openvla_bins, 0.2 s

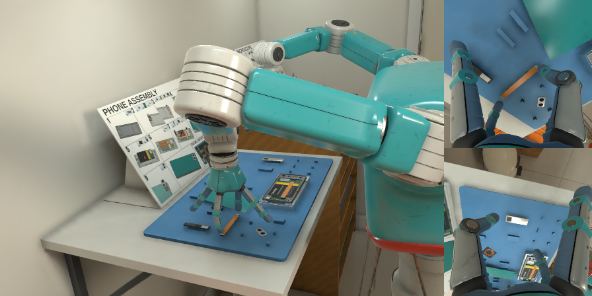R 156 -72 1219, 9 94 33, 52 24 -82, 83, tips 0 -48 123, 97 0 108, 0 49 123, -95 0 110. L 18 154 891, 9 94 33, 42 -34 84, 83, tips 0 49 124, 93 0 111, 0 -48 123, -92 0 112. Base. Camera 480, -9 -94 -33

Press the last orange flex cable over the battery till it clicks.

128 128 128 128 128 128 168 128 128 128 128 128 128 128 128 128 128 128 128 128 130 129 128 128 128 170 128 128 128 128 128 128 128 128 128 128 128 128 128 128 128
